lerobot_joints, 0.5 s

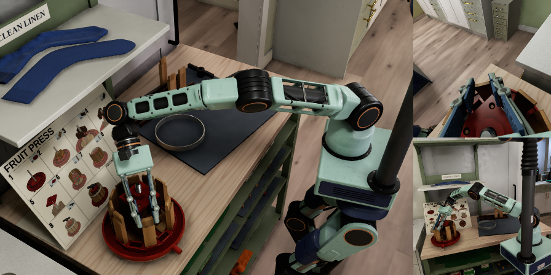R joints -39 63 -34 54 75 96 59, 509 446 152, -44 62 -65, 81 59 1, 31. Torso joints 386. Base. Camera 155 1094 1108, 21 -70 -68, -96 -28 0
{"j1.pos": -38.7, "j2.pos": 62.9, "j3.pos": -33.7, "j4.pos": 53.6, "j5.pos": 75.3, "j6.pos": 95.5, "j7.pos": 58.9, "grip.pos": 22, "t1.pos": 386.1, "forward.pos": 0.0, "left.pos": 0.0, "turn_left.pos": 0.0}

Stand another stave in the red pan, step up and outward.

{"j1.pos": -38.8, "j2.pos": 62.9, "j3.pos": -33.8, "j4.pos": 53.6, "j5.pos": 75.1, "j6.pos": 95.4, "j7.pos": 58.9, "grip.pos": 33, "t1.pos": 386.0, "forward.pos": -0.1, "left.pos": 0.2, "turn_left.pos": 0.0}
